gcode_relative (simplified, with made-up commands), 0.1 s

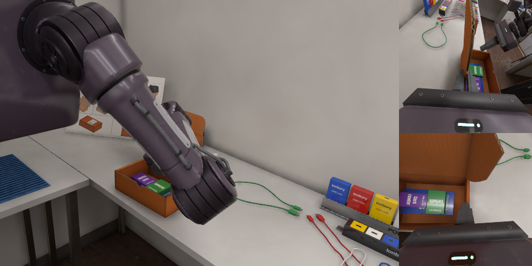R 421 -126 900, 50 -6 -87, 13 -98 14, 0. L 521 58 956, -14 -82 -55, -98 3 20, 6. Base. Camera -207 -679 1387, 74 57 -37, 63 -77 8

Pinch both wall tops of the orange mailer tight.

T1 G91 G1 X-0.8 Y4.7 Z3.1 A0.0 B0.6 C3.8 S0.0
T2 G91 G1 X-0.5 Y0.1 Z0.2 A0.0 B0.0 C0.0 S0.0
